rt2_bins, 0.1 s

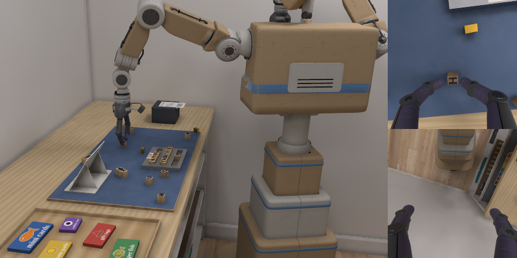R 346 -13 351, 0 0 -100, 0 100 0, 126, tips 0 -74 146, 0 74 147. L 55 658 46, 0 0 -100, -95 32 0, 25, tips 0 21 146, 0 -21 146. Base. Camera -1419 588 629, 93 -12 -35, -12 -99 2

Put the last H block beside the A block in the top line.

0 128 128 128 128 128 128 0 128 128 128 128 128 128 128 128 126 128 128 128 219 128 127 128 128 130 128 128 128 128
